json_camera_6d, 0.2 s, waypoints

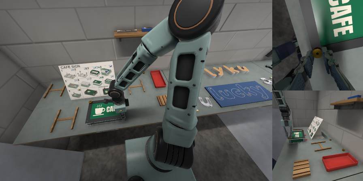R -93 170 643, 0 63 77, -20 -76 62, 24. Base. Head -8 50. Camera 691, 0 -64 -77
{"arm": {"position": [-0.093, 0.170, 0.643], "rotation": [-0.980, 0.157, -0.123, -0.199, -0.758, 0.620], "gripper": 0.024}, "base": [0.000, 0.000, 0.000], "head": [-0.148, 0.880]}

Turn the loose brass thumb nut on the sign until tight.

{"arm": {"position": [-0.096, 0.170, 0.643], "rotation": [-0.966, -0.202, 0.162, 0.259, -0.748, 0.611], "gripper": 0.000}, "base": [0.000, 0.000, 0.000], "head": [-0.147, 0.879]}
